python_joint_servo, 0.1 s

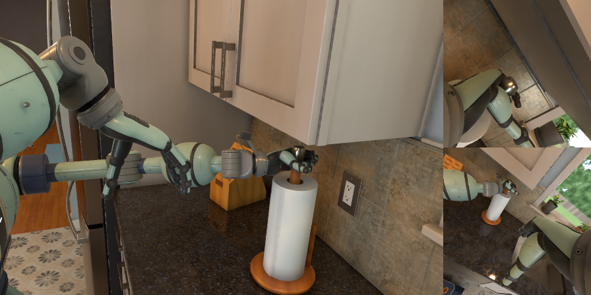R joints 0 131 47 114 -60 79 -131, 387 -237 421, 0 0 -100, 100 0 0, 96, tips 15 -12 123, 21 106 124, 4 106 125, -13 107 122. L joints 92 -3 -73 43 8 -28 160, 837 -111 371, 57 -82 6, -82 -57 2, 52, tips 15 32 111, 19 -35 106, 5 -36 74, -10 -33 66. Torso joints 398. Camera 305 -742 669, 36 87 -33, 93 -37 5
right.servo_j([0.008, 2.292, 0.827, 1.985, -1.047, 1.387, -2.278])
right.gripper.move(0.096)
right.move_thumb(0.015, -0.012, 0.123)
right.move_index(0.021, 0.106, 0.124)
right.move_middle(0.004, 0.106, 0.125)
right.move_ring(-0.013, 0.107, 0.122)
left.servo_j([1.602, -0.048, -1.271, 0.747, 0.142, -0.490, 2.785])
left.gripper.move(0.052)
left.move_thumb(0.015, 0.032, 0.111)
left.move_index(0.019, -0.035, 0.106)
left.move_middle(0.005, -0.036, 0.074)
left.move_ring(-0.010, -0.033, 0.066)
torso.move(0.398)

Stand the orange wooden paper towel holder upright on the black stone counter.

right.servo_j([0.009, 2.290, 0.827, 1.985, -1.047, 1.388, -2.279])
left.servo_j([1.599, -0.052, -1.268, 0.745, 0.129, -0.494, 2.794])
left.gripper.move(0.083)
left.move_thumb(0.015, 0.037, 0.106)
left.move_index(0.022, -0.073, 0.123)
left.move_middle(0.005, -0.068, 0.117)
left.move_ring(-0.012, -0.069, 0.117)
